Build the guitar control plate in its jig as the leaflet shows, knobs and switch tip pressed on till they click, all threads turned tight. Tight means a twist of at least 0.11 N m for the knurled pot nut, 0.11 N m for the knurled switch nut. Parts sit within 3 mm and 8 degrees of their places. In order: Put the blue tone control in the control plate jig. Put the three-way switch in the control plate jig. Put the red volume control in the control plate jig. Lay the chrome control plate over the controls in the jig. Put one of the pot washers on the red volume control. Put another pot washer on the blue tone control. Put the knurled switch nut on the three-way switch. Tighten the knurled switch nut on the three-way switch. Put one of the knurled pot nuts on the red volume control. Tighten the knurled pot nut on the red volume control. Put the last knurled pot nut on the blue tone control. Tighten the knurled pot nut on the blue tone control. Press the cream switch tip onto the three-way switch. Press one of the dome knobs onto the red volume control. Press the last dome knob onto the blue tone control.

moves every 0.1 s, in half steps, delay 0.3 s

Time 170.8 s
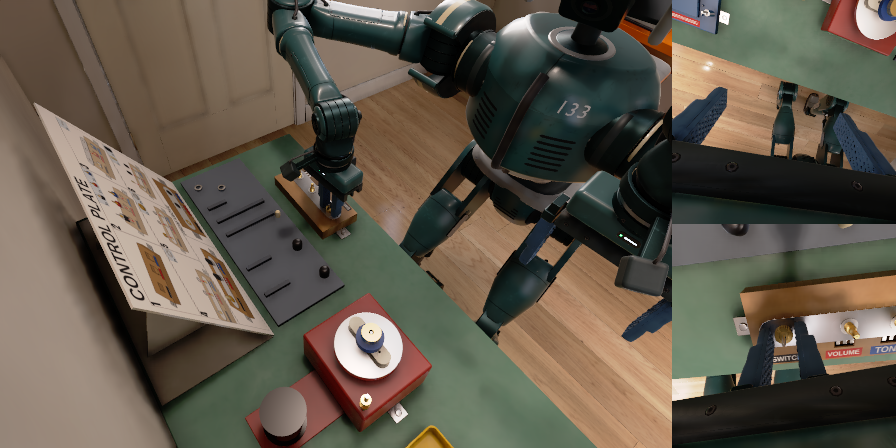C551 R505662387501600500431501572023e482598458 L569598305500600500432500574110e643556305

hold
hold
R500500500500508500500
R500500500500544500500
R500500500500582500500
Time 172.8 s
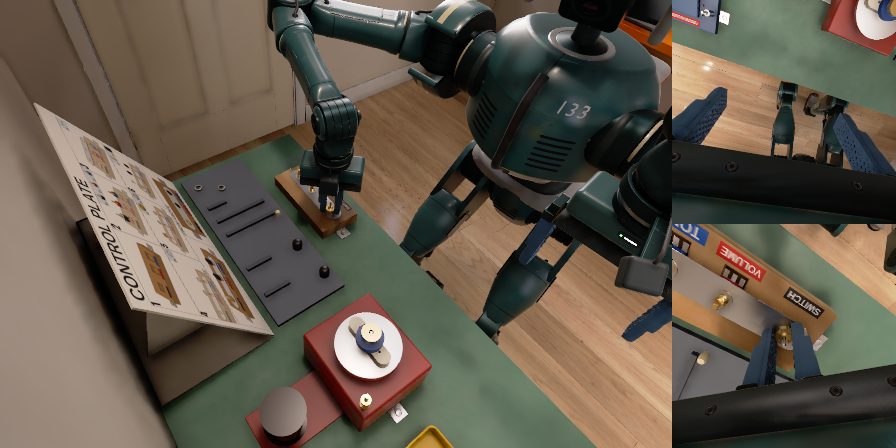C551 R505662387501600499597499477017e482597458 L569598305500600500432500574110e643556305

R500500500501606502500
R500500500500606500500
R500500500500606500500e501496497
R500500500500606500500
R500500500500606500500
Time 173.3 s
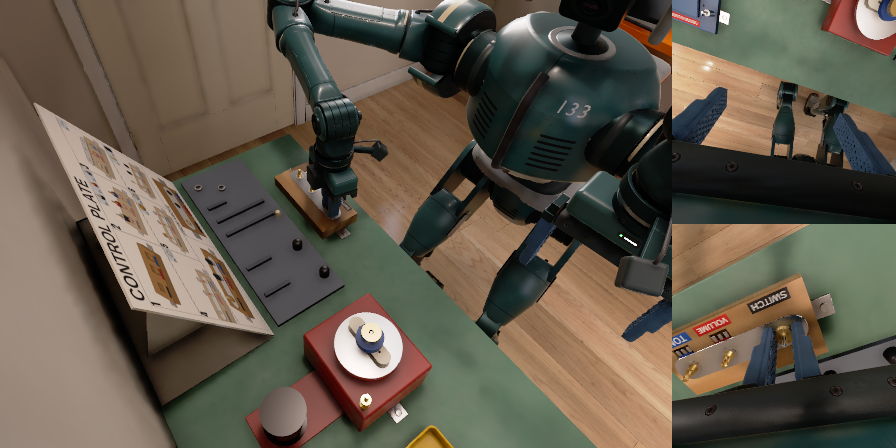C551 R505662387500600500535499406017e482596458 L569598305500600500432500574110e643556305

R500500500500606500500e501494497
R500500500500598500500
R500500500500562500500
R500500500500522500500
hold
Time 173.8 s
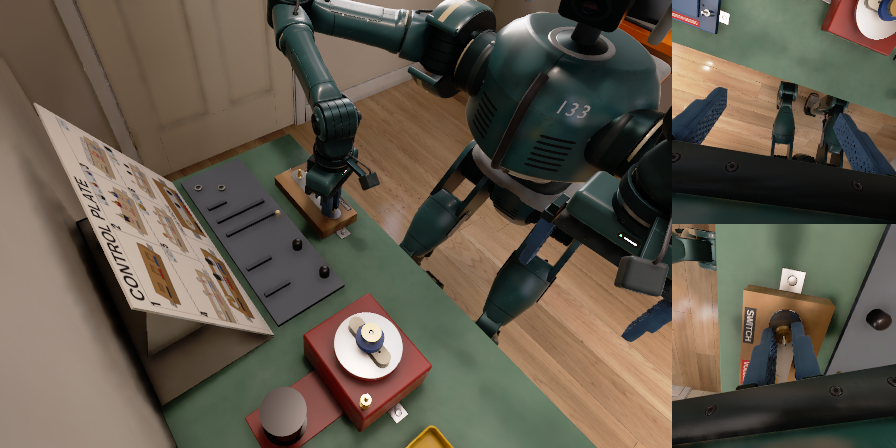C551 R505662387501600499442500419017e482595458 L569598305500600500432500574110e643556305

hold
R500500500500500500510
R500500500500500500506
hold
hold
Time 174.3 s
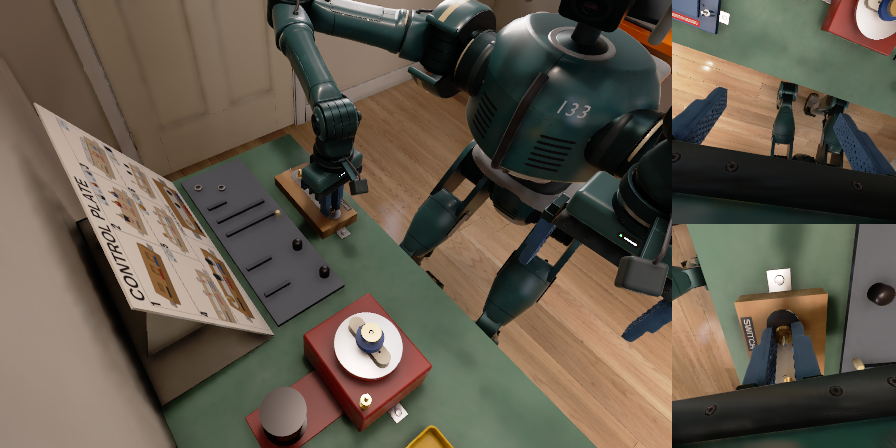C551 R505662387501600499428500430017e482595458 L569598305500600500432500574110e643556305

R500500500500476500500
R500500500500436500500
R500500500500406500500
R500500500500396500500e501498497
R500500500500394500500
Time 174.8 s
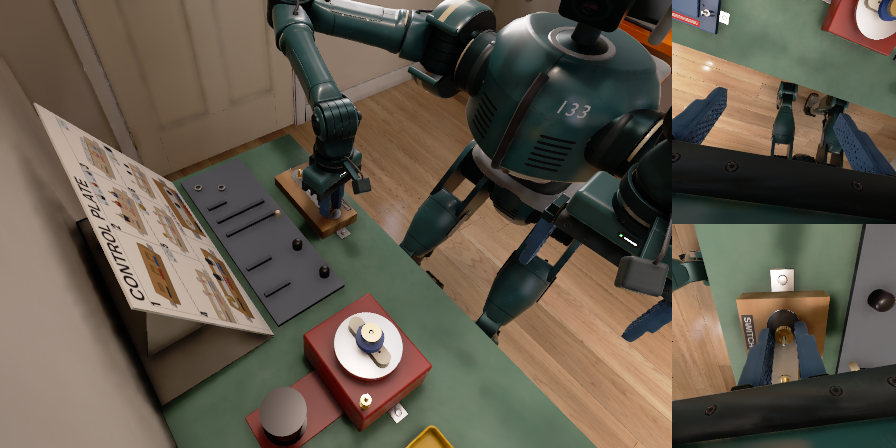C551 R505662387501600499438500422023e482595458 L569598305500600500432500574110e643556305

R500500500500392500500
R500500500500394500500
R500500500500394500500e500500500
R500500500500394500500
R500500500500394500500
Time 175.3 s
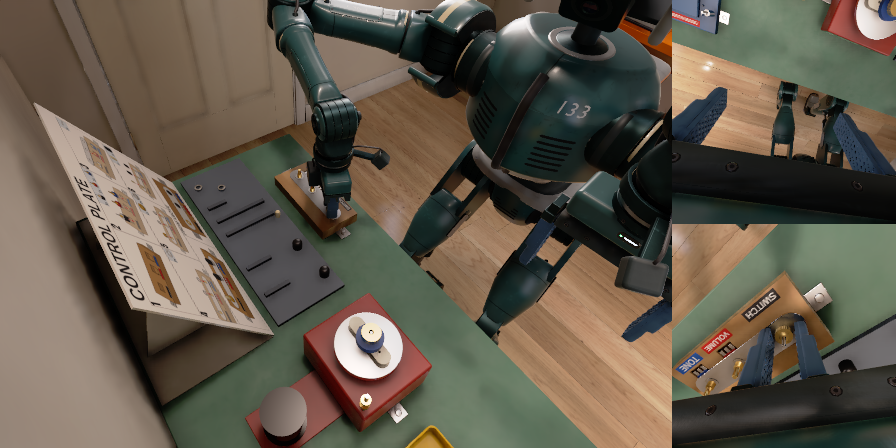C551 R505662387501600499529499404023e482596458 L569598305500600500432500574110e643556305

R500500500500394500500
R500500500500394500500e501498497
R500500500500394500500
R500500500500394500500
R500500500500394500500
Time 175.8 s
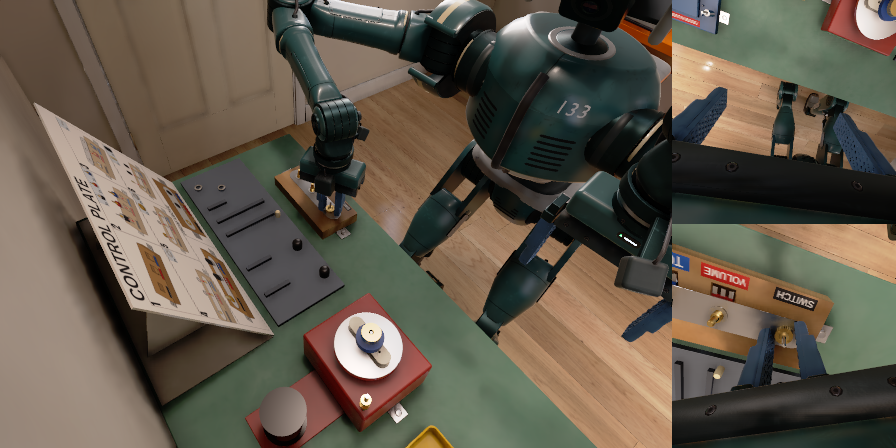C551 R505662387501600499596499471023e482597458 L569598305500600500432500574110e643556305

R500500500500394500500
R500500500500394500500e501498497
R500500500500394500500
R500500500500394500500
R500500500500394500500
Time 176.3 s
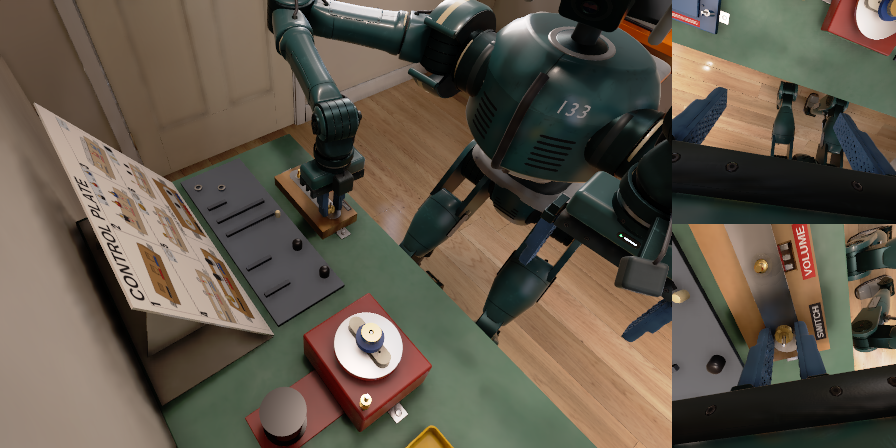C551 R505662387501600499578500563023e482598458 L569598305500600500432500574110e643556305

R500500500501394502500e500496500
R500500500501394502500
R500500500502394499500
R498500501502394499500
R500500500500418500500
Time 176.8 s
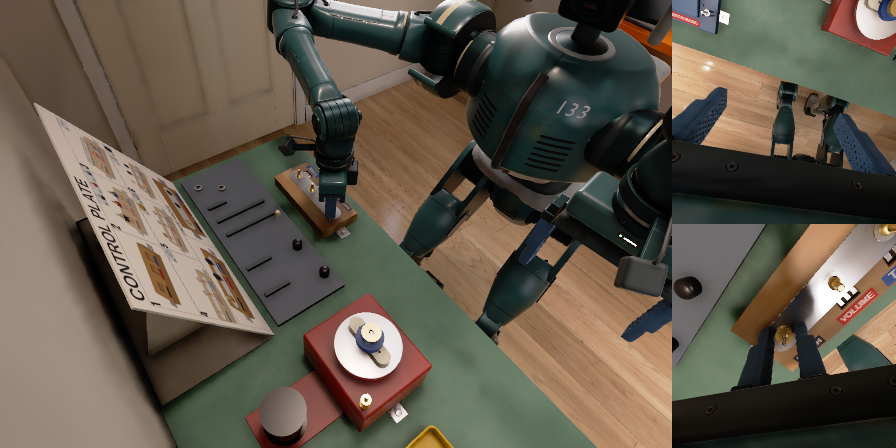C551 R505662387500600499491501600023e482598458 L569599305500600500432500574110e643556305

R500500500500458500500
hold
hold
R500500500500502500477
hold
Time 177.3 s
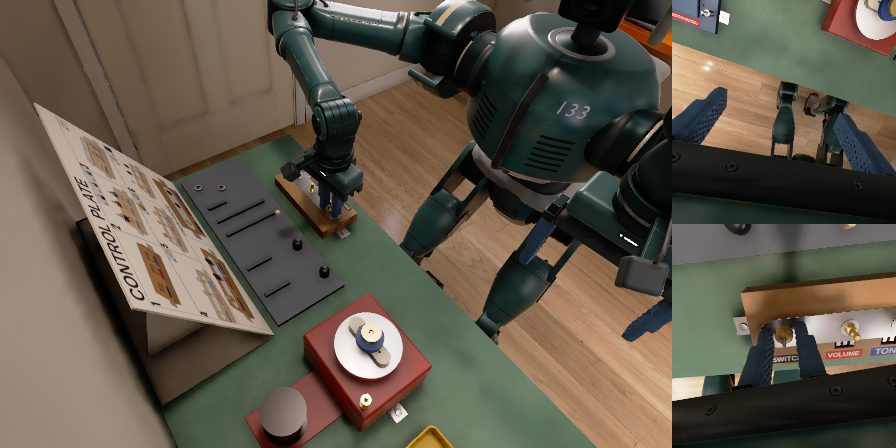C551 R505662387500600500430501572023e482599458 L569598305500600500432500574110e643556305

hold
hold
R500500500500524500500
R500500500500566500500e501492497
R500500500500598500500
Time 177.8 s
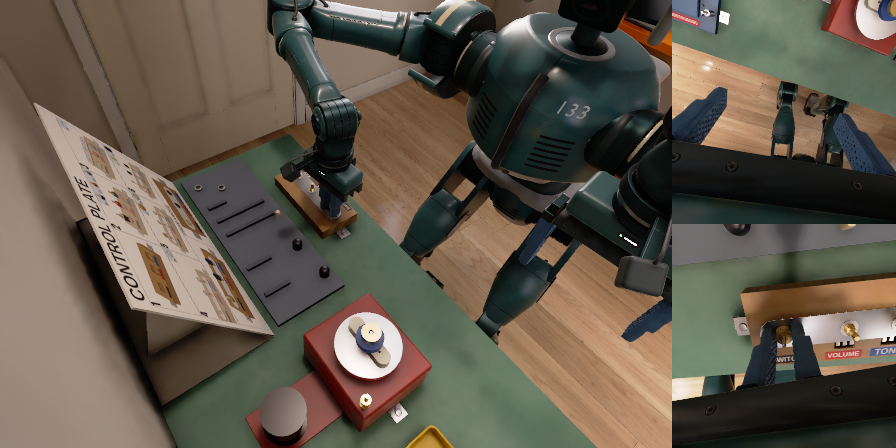C551 R505662387500600500431501572017e482599458 L569598305500600500432500574110e643556305

R500500500498608501500
R500500500498610501500
R500500500500610500500e500494500
R500500500500612500500
R500500500500612500500
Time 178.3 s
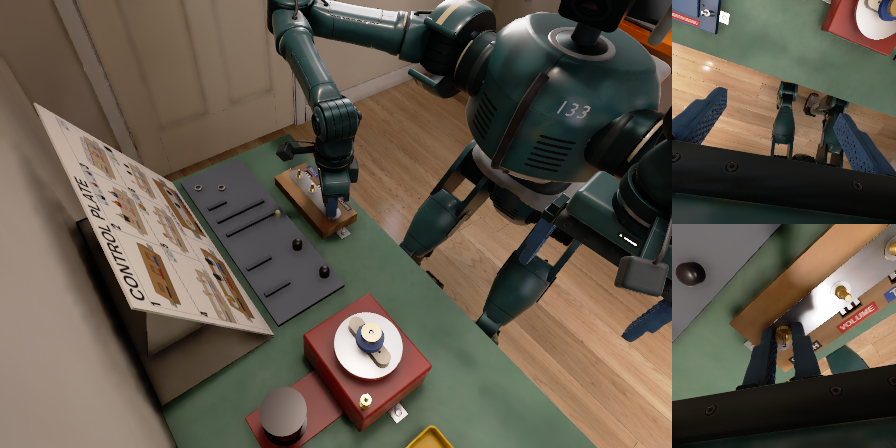C551 R505662387500600499495501600017e482598458 L569598305500600500432500574110e643556305

R500500500498610501500
R500500500500610500500e501496497
R500500500500610500500
R500500500500610500500
R500500500500610500500e501496497
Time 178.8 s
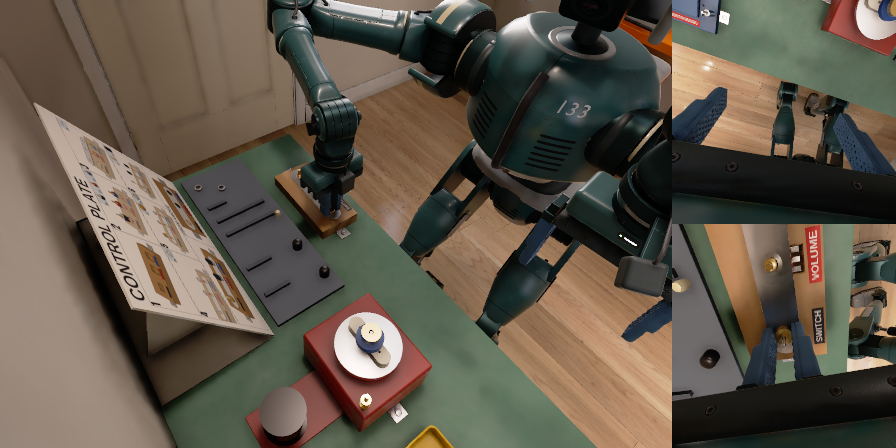C551 R505662387500600499583500556017e482598458 L569598305500600500432500574110e643556305

R500500500500612500500
R500500500501612502500
R500500500500610500500e502494495
R500500500500610500500
R500500500500610500500
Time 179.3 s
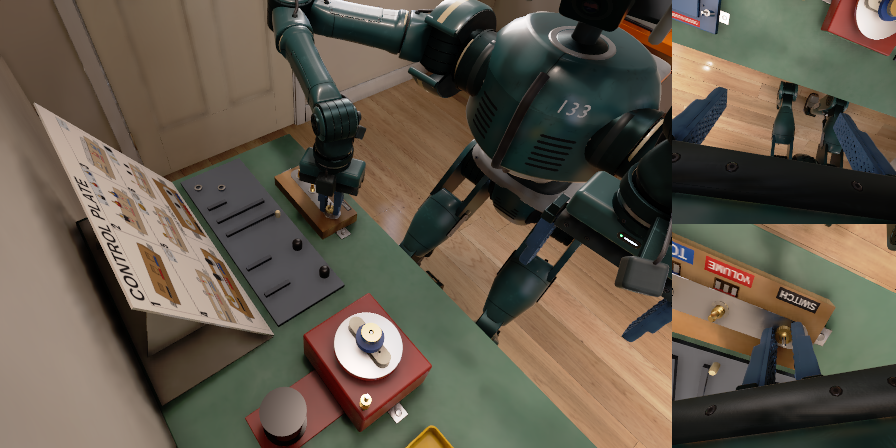C551 R505662387501600499591499459017e482597458 L569598305500600500432500574110e643556305

R500500500501610502500
R500500500501610502500e500496496
R500500500500612500500
R500500500498610501500e502492499
R500500500500598500500
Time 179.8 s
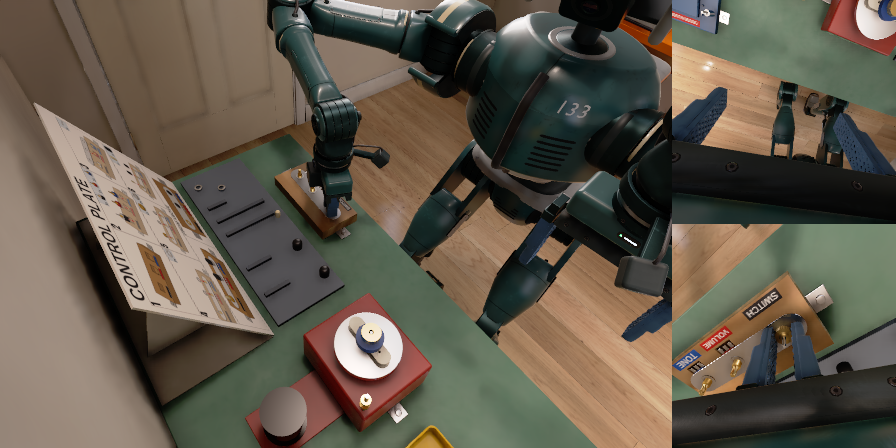C551 R505662387500600500513500401017e482596458 L569598305500600500432500574110e643556305

R500500500500576500500
R500500500500550500500
hold
R500500500500488500500
hold
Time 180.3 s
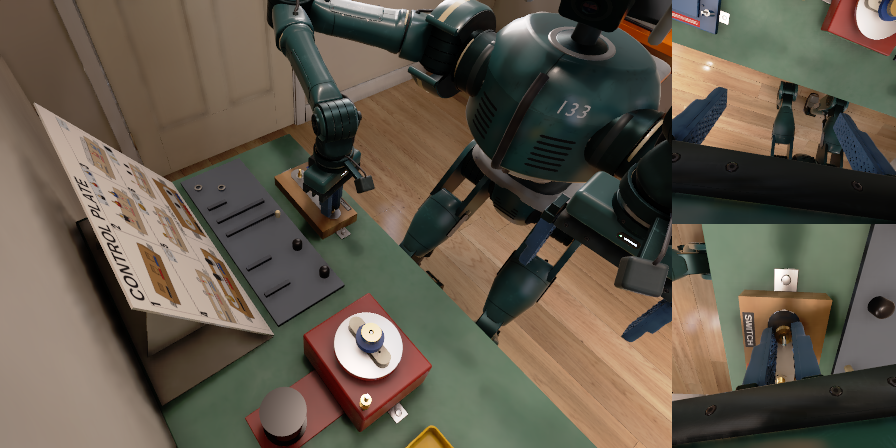C551 R505662387500600500435500424017e482595458 L569598305500600500432500574110e643556305

hold
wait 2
R500500500500500500510
R500500500500500500507
hold
hold
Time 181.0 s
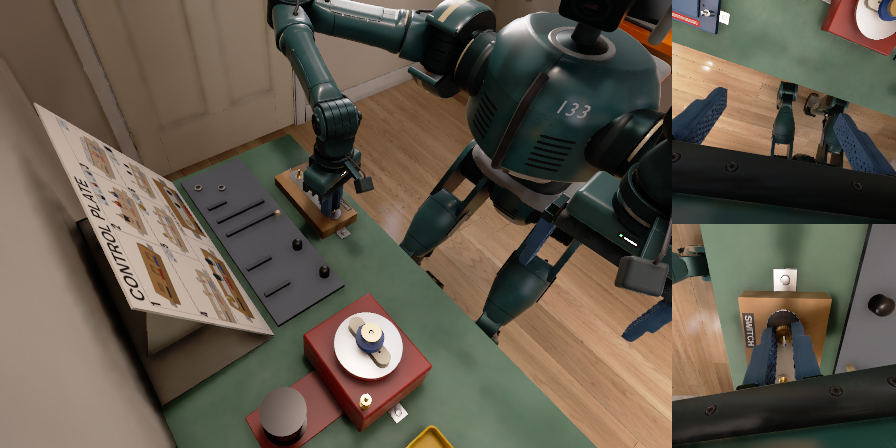C551 R505662387500600500437500423017e482595458 L569598305500600500432500574110e643556305

R500500500500480500500
R500500500500438500500
R500500500500406500500
R500500500500396500500e501498497
R500500500500394500500
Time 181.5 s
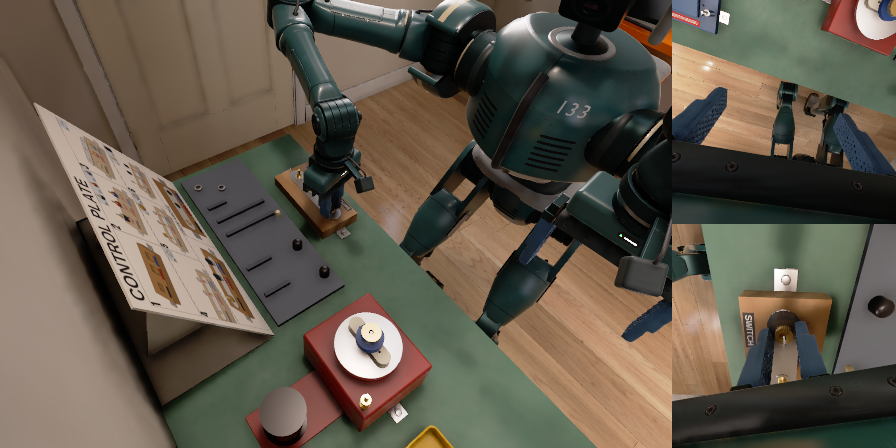C551 R505662387500600500441500419024e482596458 L569598305500600500432500574110e643556305

R500500500500394500500
R500500500500394500500
R500500500500394500500
R500500500500412500500e501500497
R500500500500456500500
